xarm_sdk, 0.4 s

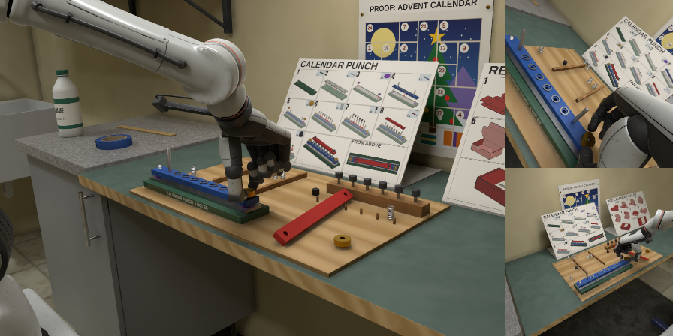R 530 -70 911, 4 1 -100, 92 39 4, 16, tips 24 40 154, 26 93 157, 9 62 105, -14 56 92, -31 57 82. Base. Camera -57 -750 1229, 63 72 -28, 74 -67 -5
arm.set_servo_cartesian([530.3, -69.8, 910.6, 177.8, 0.1, 113.0])
arm.set_gripper_position(99)
arm.move_thumb(23.9, 40.2, 154.3)
arm.move_index(26.1, 92.7, 156.7)
arm.move_middle(8.8, 62.1, 105.1)
arm.move_ring(-14.2, 56.3, 92.3)
arm.move_little(-30.7, 56.8, 82.0)
base.move(0.0, 0.0, 0.0)

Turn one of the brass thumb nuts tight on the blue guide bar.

arm.set_servo_cartesian([530.1, -70.2, 908.7, 177.8, 0.1, 112.5])
arm.set_gripper_position(98)
arm.move_thumb(24.6, 40.3, 154.2)
arm.move_index(24.2, 93.1, 156.7)
arm.move_middle(8.8, 62.2, 105.4)
arm.move_ring(-14.1, 56.9, 94.0)
arm.move_little(-29.8, 55.4, 84.6)
base.move(0.1, 0.0, 0.0)
